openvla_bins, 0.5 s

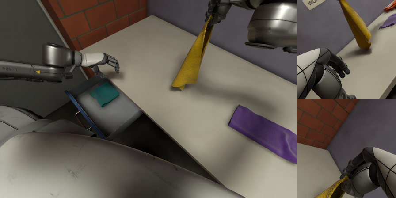R 208 -260 413, -1 19 98, -1 -98 19, 0, tips 18 45 133, 25 60 135, 7 59 135, -11 54 131. L -190 -130 631, 31 39 87, -86 50 9, 49, tips 13 -18 134, 25 -83 135, 7 -83 135, -12 -83 131. Base. Head 22 58. Camera 1430, 0 -53 -85

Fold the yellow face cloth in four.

127 129 125 115 121 105 0 128 128 128 128 128 128 128 128 128 128 128 128 137 121 127 114 136 121 121 128 128 128 128 128 128 128 128 128 128 128 128 128 128 128 128 128
